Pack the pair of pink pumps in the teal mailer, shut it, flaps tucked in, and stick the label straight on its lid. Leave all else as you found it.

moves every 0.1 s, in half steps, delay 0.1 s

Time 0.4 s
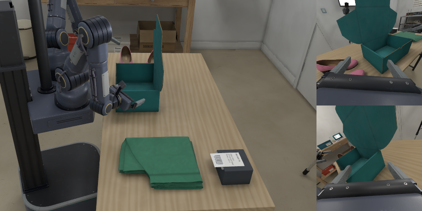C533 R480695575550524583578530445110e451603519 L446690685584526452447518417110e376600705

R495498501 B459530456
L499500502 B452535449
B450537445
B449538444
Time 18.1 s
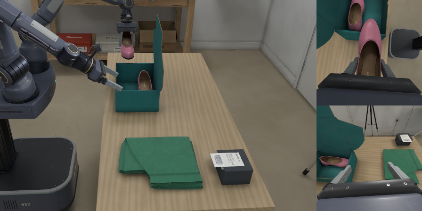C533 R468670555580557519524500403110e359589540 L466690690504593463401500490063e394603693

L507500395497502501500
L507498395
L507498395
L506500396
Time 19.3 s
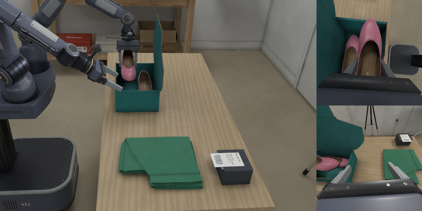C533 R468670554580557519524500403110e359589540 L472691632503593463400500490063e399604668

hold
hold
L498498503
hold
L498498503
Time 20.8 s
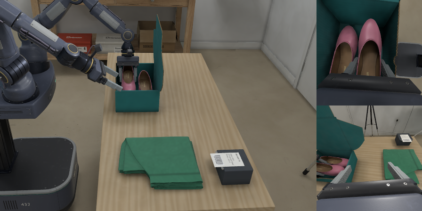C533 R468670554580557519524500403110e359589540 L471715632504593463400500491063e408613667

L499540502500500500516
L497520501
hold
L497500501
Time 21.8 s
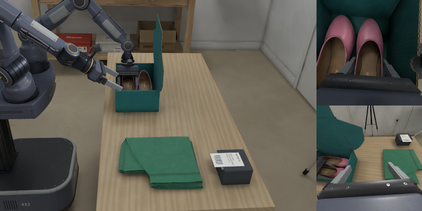C533 R468670554580557519524500403110e359589540 L471726632503593463400500490079e412619667

R529490513502476497500 L497412536
R536490514503470495500 L496390545
R535490516503470495497 L492398544
R536490514505470496500 L493402554494498499500
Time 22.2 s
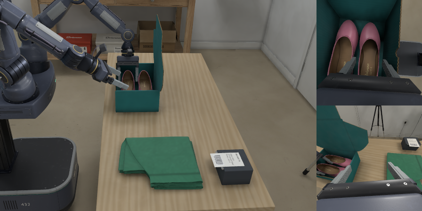C533 R473669557577555531537501407110e365590537 L471711638504593463400500490079e406611671

R536490514505470496496 L495414567488494497504
R535490516503470495500 L495426581480488495500
R533490515503472495500 L496438588475486492507
R534490513503472495500 L495444597473484491500
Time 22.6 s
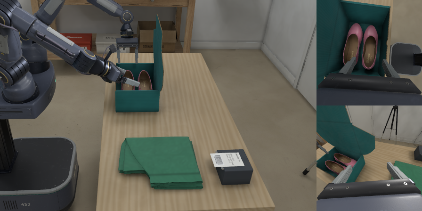C533 R481667560570552549557502418106e374594533 L470693651508589456401501486079e397603681

R534490513503472495497 L495446593472484492503
R532490512503470495500 L502446594472484492500
R532490512505470496500e553540478 L509444594470484491504
R534490513505470496500 L523446586468482490500
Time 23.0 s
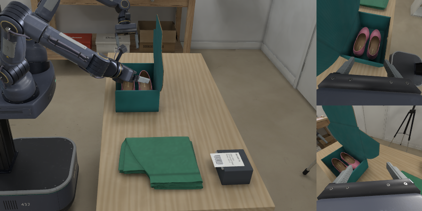C533 R489666562559549564573502432103e385600530 L469681671519578440404504474089e388601696

R534490513505470496500 L537448574467482489503
R532490512503470495500 L552454562468482490500
R531490511503472495497 L562456556468482490504
R532490510503472495500 L568454553467482489500
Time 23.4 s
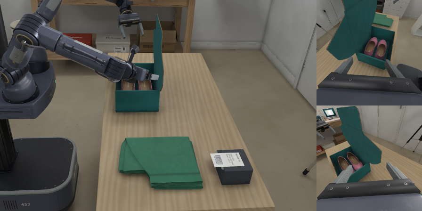C533 R496664565544545578587502450103e397610527 L477670688533560428408503460096e389605706

R529490510505472496500 L565458551469482489500
R519494507504482498500 L541472532481488493500
R505496503
hold
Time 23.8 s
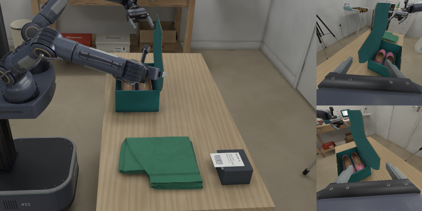C533 R502663567530542585594501467100e409620528 L490663698545543422414500450100e394614712

hold
hold
hold
hold
hold
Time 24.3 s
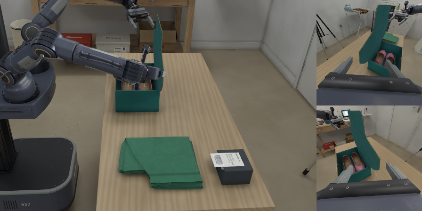C533 R502662567530542585594500467100e409620528 L490662698546543422414500449100e394614712

L498498499
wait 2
L498500499
hold
R500500504 L500500496
R507510523 L512510477
R516522547 L522522455
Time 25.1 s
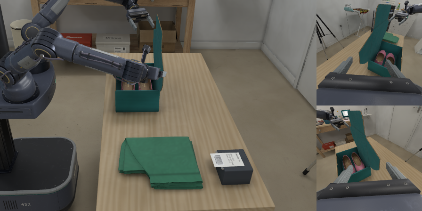C533 R502662567530542585594500466100e409620528 L490663697546543422414500449100e394614712

R520528559 L529528445
R517526557500500500460 L526526446500500500460
R504516540500500500460 L508516463500500500460
R490504517498500499460 L492504481498500499460
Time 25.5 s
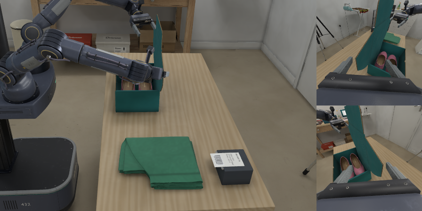C533 R506668578530542586594501467100e413622531 L496668687546543422414500450100e399617709

L489498496e497494493
R494496499500500500460
R497500501500500500460 L498498499500500500460
R496500502500500500460 L498498499500500500460
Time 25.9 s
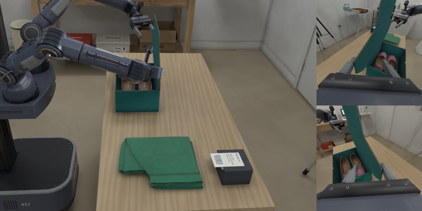C533 R505669580530543585594500467062e412621532 L495669685546542422414500450073e398615708

R497498501500500500460 L497498498500500500460
R497496501501500498460 L497498501500500500460
R497498501501500498470 L497498501500500500460
R497498501
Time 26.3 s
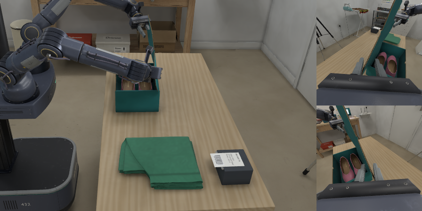C533 R505669580530542585594500467016e412621532 L495669685546542422414500449026e398615708

hold
hold
hold
R489504498499518502500 L491498499503480502500
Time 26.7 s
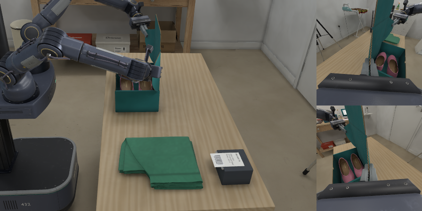C533 R505668581530542586595499467003e412621532 L495669684545542421413500450002e399615708

R479504504498534503500 L482498491504464505500
R473504507496542502500 L473498486508458507500
R473504510496542502500 L478500487508458507500
R475504511495540504500 L479500485508458507500
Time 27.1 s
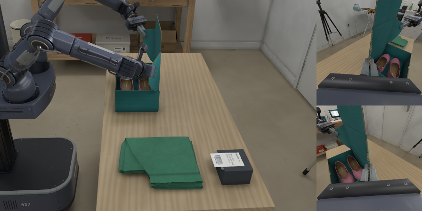C533 R502668583545543578587500450003e403612531 L492669682559544432424500434002e390606706

R476504513494538506500 L482500484508460510500
R476504516494540506500 L481500481508460510500
R478506517492540505500 L484500481506460509500
R479506520494540506500 L486500477506458509500
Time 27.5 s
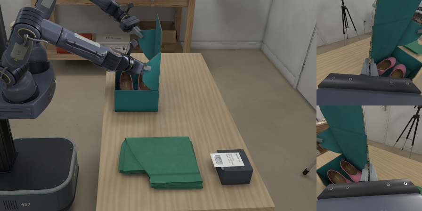C533 R498668586565545561568501427003e393603532 L488669678574548453447500415002e379597701

R481508519494536506500 L487500478504462509500
R481510519494532506500e503522467 L487504478504466509500e490492494
R481512516495528504500e513522475 L486508480504472509500e499506518
R481516516495528504500e517512499 L485510482505472508500e506512525
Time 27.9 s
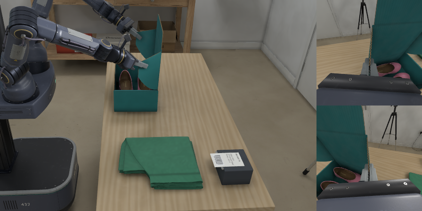C533 R495667590578548540545501411003e390604529 L486668673581553477473500404002e374594699

R479518523494530506500 L482514480503466507500e513510506
R477520523495534509500 L481514474501462510500
R474524524498536511500 L480514471500462512500
R471528520499530509500 L477518477498470511500
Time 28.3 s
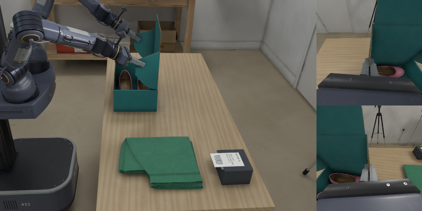C533 R492668594585548519522500402003e394606530 L484669669583556498497501400002e376595701

R465536512501520505500 L470526484499480502500
R460544504503508499500 L464532490500492493500
R459554499502502497500 L462538493500498488500
R460562497502502497500 L461546495501500491500
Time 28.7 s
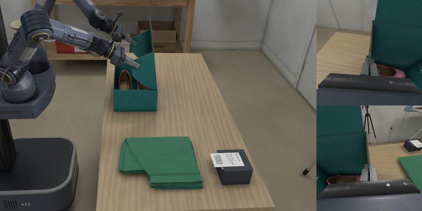C533 R486672597588546506507500400003e399607534 L479674665583554511513499401003e379596697

R463568496503500499500 L463554496501502491500
R468570495503498499500 L467556497502502489500
R473574495504500498500 L470558496502502489500
R478572498504500498500 L476558497503502490500
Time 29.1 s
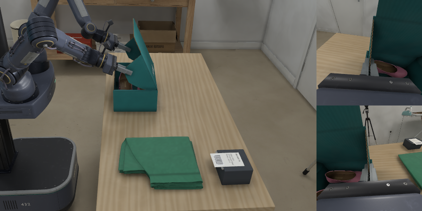C533 R478682596592539506507500400003e405613532 L471683664589544511513497401003e386600698

R483566497504498498500 L483556497503502490500
R488556497503498499523 L486546496502502492500
R494540499 L492530498502502497500
R496524500501500505500
